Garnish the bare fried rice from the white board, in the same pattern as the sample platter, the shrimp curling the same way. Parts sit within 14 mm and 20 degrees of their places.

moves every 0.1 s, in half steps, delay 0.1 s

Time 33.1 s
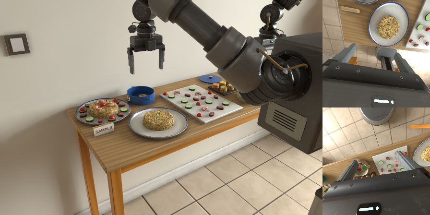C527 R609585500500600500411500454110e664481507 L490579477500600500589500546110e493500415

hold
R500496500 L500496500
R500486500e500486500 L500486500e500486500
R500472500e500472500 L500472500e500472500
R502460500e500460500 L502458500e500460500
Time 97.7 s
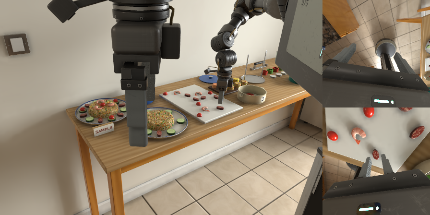C527 R579637527500600500534500594029e608529567 L496542323500600500506500600110e550463293

R502540498
R500536500500502500497
R500524500500500500496
R500512498
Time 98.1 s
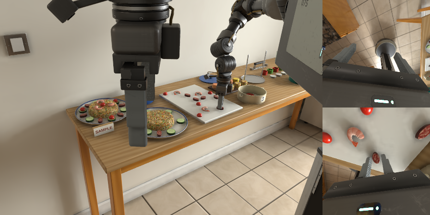C527 R579645527500600500536500593029e604533566 L496542323500600500506500600110e550463293

hold
hold
R500500500500500500497
hold
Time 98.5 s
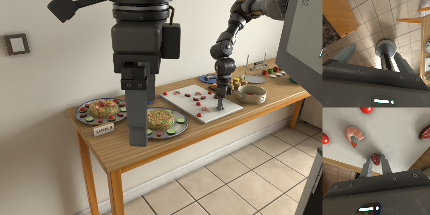C527 R579646526500600500536500593025e603534566 L496542323500600500506500600110e550463293

R500500500500500500497
hold
hold
R500488500502500500497
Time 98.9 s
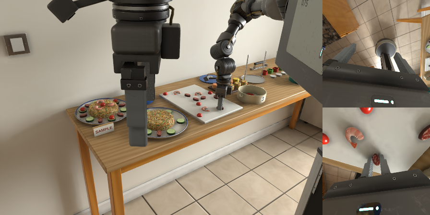C527 R579646526500600500536500593020e603534566 L496542323500600500506500600110e550463293

R498474500
R488460492500502500500
R473452479
R448456458500504500500
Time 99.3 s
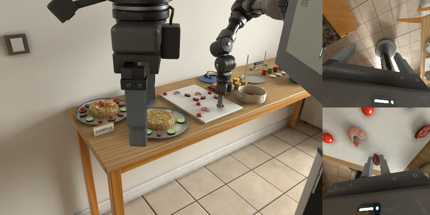C527 R578642526500600500536500593019e604532566 L496542323500600500506500600110e550463293

R428464441500504500500e409510480
R415476431500504500500
R411484429502504500500
R413490429500506500500
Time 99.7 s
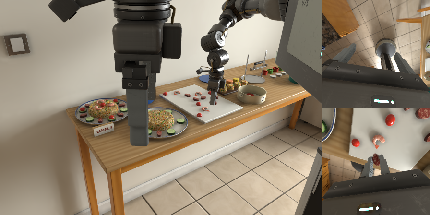C527 R564634515499600500539500592019e589533563 L496542323500600500506500600110e550463293

R413492429500506500500
R415496431
R413498429500504500500
R413502431500506500500
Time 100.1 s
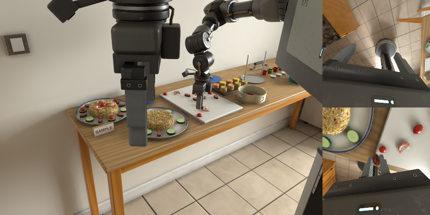C527 R546632501500600500542500591019e566537551 L496542323500600500506500600110e550463293

R415506433500506500500
R430508443500504500500e435504439
R446510456500504500500
R463512471500504502500
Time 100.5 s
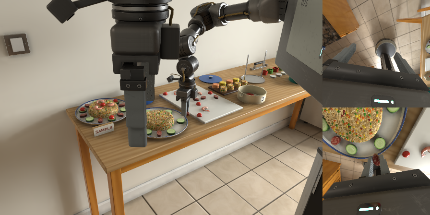C527 R529633487500600500545499589019e550539538 L496543322500600500506500600110e550463293

R479512483
R492508492500502500500
hold
hold
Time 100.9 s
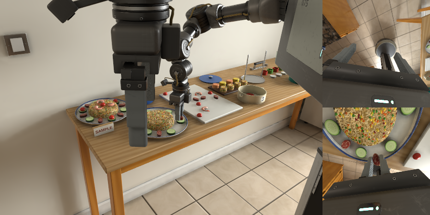C527 R523636483500600501547499588019e546541532 L496542323500600500506500600110e550463293

hold
R500524502
R500546502498498502500
R502554502
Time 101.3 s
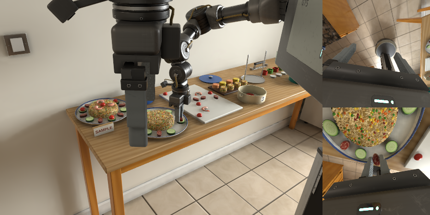C527 R523639483500600501548499588019e546542532 L496542322500600500506500600110e550463293

R500544502
R500528500
R500512498500502500507
hold
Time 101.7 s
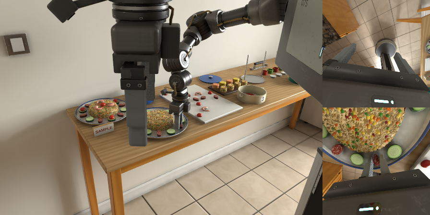C527 R523647483500600500547500588019e547547531 L496542323500600500506500600110e550463293

R500500500500500500500
R500498502
hold
hold
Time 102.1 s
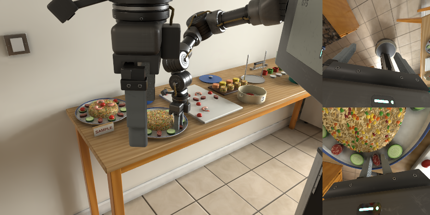C527 R523647483500600500547500588026e547548531 L496542322500600500506500600110e550463293

hold
hold
R500488498
R502474500
R509460514500492500500
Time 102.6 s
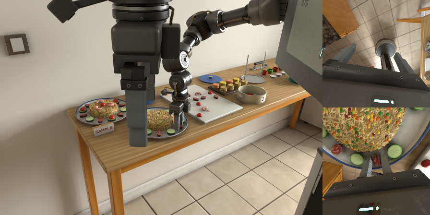C527 R523646483500600500547500588026e547547531 L496542322500600500506500600110e550463293

R519456533500484500503
R532460561500472500500
R545468584500464500500
R552478598500460500500e573462573
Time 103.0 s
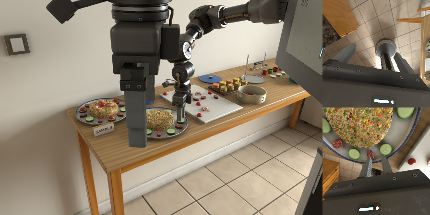C527 R527638489499600500537500593029e551541538 L496543322500600500506500600110e550463293

R554484602500460500500
R552490600500460500500
R554494598500460498500
R554496598500460498500
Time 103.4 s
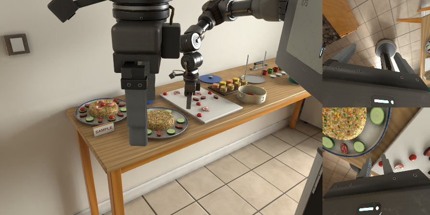C527 R538634510499600500509500600029e569534553 L496542323500600500506500600110e550463293

R554498600500460500500
R554500602500460500500
R552502600500460500500
R550506598502460500500
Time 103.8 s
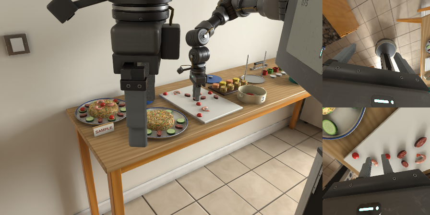C527 R549633531500600499481501598029e589530563 L496542323500600500506500600110e550463293

R548508592502460500500
R543510580500458500500
R535510563500460500500
R522512543500468502500
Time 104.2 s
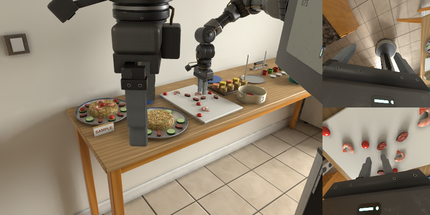C527 R559635550500600500453500588029e604527567 L496542323500600500506500600110e550463293

R513512526500476502500
R506508512500486500500
hold
hold
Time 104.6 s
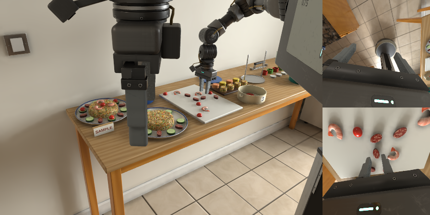C527 R563637556500600500438500579029e608527567 L496542323500600500506500600110e550463293

hold
hold
R500516498502494500500
R498532498502486500500
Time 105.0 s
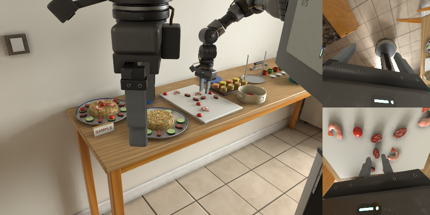C527 R563638556500600500438500578029e607527567 L496542323500600500506500600110e550463293

R498540498
R500536500500496500497
R500524500500500500496
R502512500
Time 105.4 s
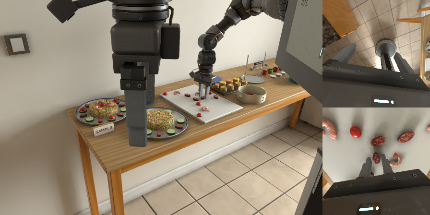C527 R562645556500600500433500574025e603530566 L496543323500600500506500600110e550463293

R502504500500500500497
hold
R498500500500500500497
hold
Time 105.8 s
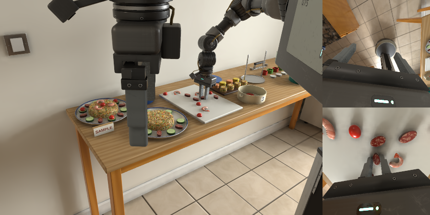C527 R563646556500600500433500574020e603530566 L496542323500600500506500600110e550463293

hold
R500498500500500500497
hold
R502500500
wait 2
R500488500
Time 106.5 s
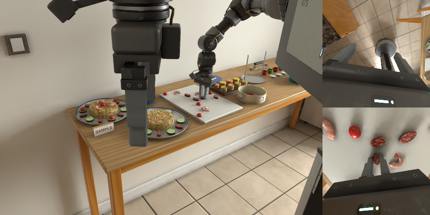C527 R563646556500600500433500574019e602530566 L496542323500600500506500600110e550463293

R500476498
R496462488
R489454474500502500500
R476454449500506500500
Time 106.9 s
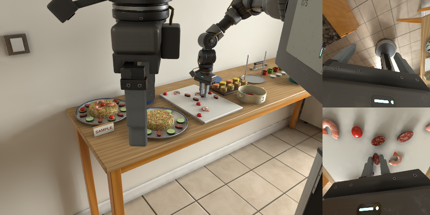C527 R562642555500600500433500574019e604529566 L496542323500600500506500600110e550463293

R463464425498508500500e462492496
R452474412500506500500e437502488
R447480414500506500500e423508481
R443488414500508500500
